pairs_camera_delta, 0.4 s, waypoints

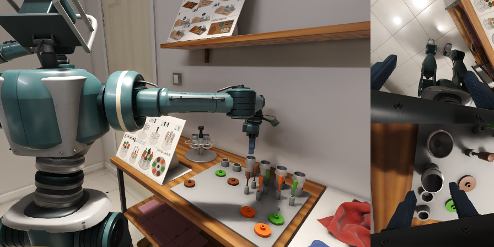R 295 111 926, 0 96 27, -37 25 -89, 54. L -528 -133 907, 1 96 28, 100 2 -8, 110. Base. Camera 511, -1 -96 -28

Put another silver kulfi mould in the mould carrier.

R: position x=+1 y=+44 z=+11 rotation rx=+0.5 ry=+0.0 rz=-0.1 | L: position x=+0 y=+0 z=+0 | base forward=+0 left=+0 turn_left=+0.0
